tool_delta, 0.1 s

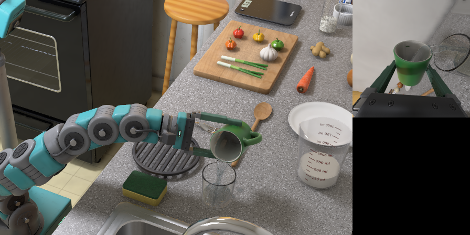R 167 895 1061, 99 12 -8, -14 95 -30, 76. Camera 1947, 2 62 79, 100 -4 0

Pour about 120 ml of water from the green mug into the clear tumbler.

R502499498504499507490
